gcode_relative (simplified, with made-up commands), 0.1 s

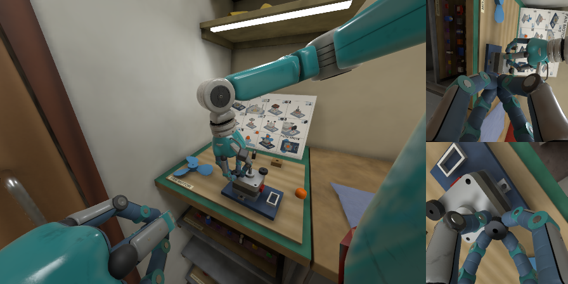R 333 -335 991, -16 -23 -96, 94 27 -22, 20, tips 0 -17 124, 16 0 121, 0 16 121, -17 0 124. L 264 -92 1078, 46 -76 -46, 74 4 67, 3, tips 0 8 122, 7 0 122, 0 -8 123, -7 0 122. Base. Head -44 24. Camera 142 -64 1230, 66 -63 -41, -69 -72 0

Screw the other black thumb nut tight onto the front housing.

T1 G91 G1 X0.0 Y0.0 Z0.0 A-2.1 B-3.4 C-12.5 S5.2
T1 M100 (thumb) 0.0 1.0 -1.0
T1 M100 (index) -1.2 0.0 -1.1
T1 M100 (middle) 0.0 -1.0 -0.9
T1 M100 (ring) 1.7 0.0 -1.7
T2 G91 G1 X0.0 Y0.0 Z0.0 A0.0 B0.0 C0.0 S0.0
